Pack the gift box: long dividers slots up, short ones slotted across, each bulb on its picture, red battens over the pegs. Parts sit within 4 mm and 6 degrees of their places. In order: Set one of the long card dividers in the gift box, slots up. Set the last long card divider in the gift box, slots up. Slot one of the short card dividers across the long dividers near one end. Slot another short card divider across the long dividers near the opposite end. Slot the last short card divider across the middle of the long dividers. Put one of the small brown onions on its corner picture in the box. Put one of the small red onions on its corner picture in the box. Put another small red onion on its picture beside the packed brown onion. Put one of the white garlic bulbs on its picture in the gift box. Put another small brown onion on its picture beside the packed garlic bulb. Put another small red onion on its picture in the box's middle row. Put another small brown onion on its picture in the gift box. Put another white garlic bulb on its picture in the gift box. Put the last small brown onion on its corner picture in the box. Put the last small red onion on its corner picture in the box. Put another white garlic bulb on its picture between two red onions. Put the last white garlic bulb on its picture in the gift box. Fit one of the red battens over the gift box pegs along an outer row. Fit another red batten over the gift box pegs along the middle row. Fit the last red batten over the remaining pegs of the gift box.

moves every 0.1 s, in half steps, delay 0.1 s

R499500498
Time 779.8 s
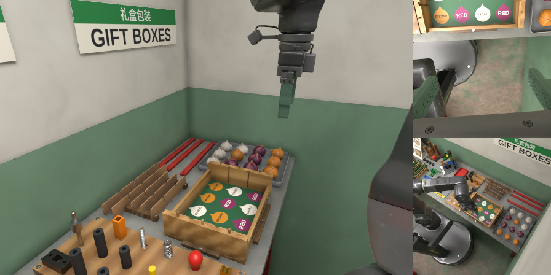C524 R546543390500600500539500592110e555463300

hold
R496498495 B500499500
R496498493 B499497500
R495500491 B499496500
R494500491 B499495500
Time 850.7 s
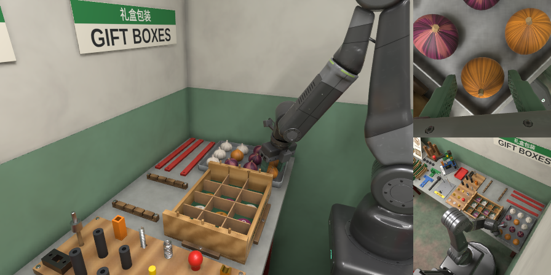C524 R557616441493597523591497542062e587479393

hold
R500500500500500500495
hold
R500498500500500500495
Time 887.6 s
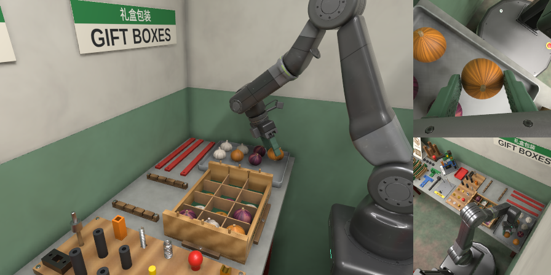C524 R562603455543589488522476406051e575486408

R432466411498482517500
R429476407499480519500
R427486406499480521500
R425492406499482521500
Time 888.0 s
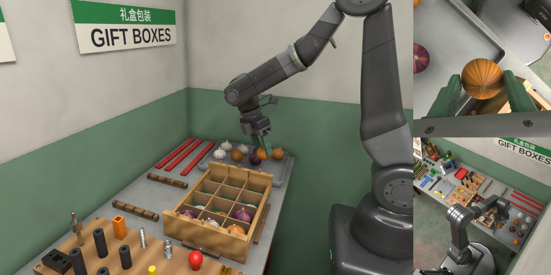C524 R547595437533594493538480410051e580481394

R425496406499480519500
R424502405499480519500
R424506405499480521500
R424510405499480521500
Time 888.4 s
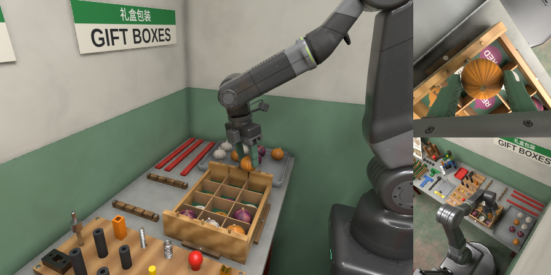C524 R530594416520598498554487417051e582479384

R427518406499480521500
R428526412499482519500
R444532430498486515500
R462534452499490511500
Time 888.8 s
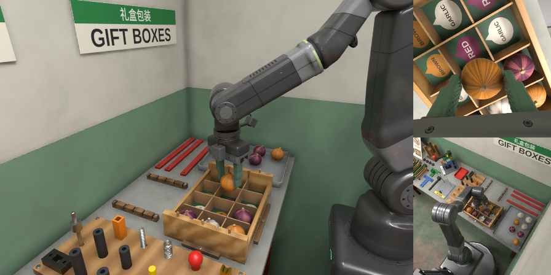C524 R514598396506600500567496426051e578480377

R482522478
R496506493
hold
hold
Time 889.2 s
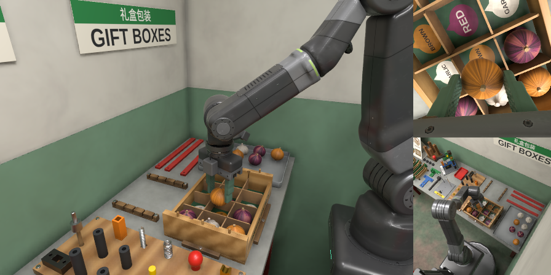C524 R508603390501600500570499429051e574481374

R502500501
hold
R503500503
R503500503
hold
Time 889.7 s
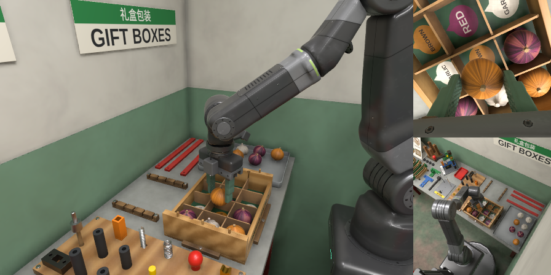C524 R509603390501600500570499429051e574481375

hold
R500514500501500502500
R500530500
R502534499
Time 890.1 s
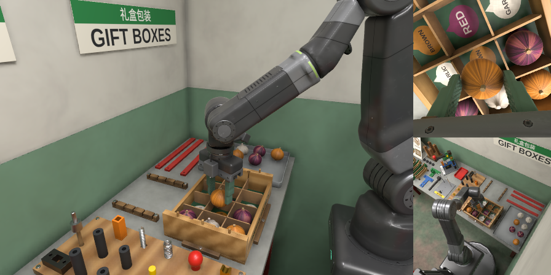C524 R509606390501600500570500429051e573482375

R502530499500498500510
R502518499498498501506
hold
R502498501
